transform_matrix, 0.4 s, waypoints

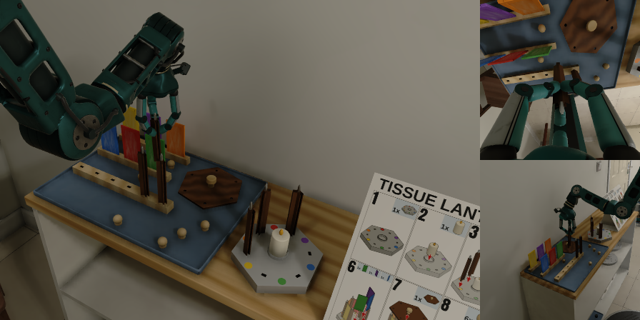R 392 294 193, -2 -3 -100, -9 -100 3, 4, tips 0 -8 149, 8 5 150, -11 7 153. Base. Camera 148 -474 668, 43 70 -57, 87 -48 8
matrix: 0.996 -0.091 -0.020 0.392 -0.091 -0.995 -0.027 0.294 -0.018 0.028 -0.999 0.193; gripper: 0.004; thumb: 0.000 -0.008 0.149; index: 0.008 0.005 0.150; middle: -0.011 0.007 0.153
base: 0.000 0.000 0.000

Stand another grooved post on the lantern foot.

matrix: 0.926 -0.375 -0.039 0.495 -0.376 -0.926 -0.030 0.216 -0.024 0.043 -0.999 0.207; gripper: 0.036; thumb: -0.001 0.017 0.132; index: -0.025 -0.012 0.120; middle: 0.030 -0.017 0.111
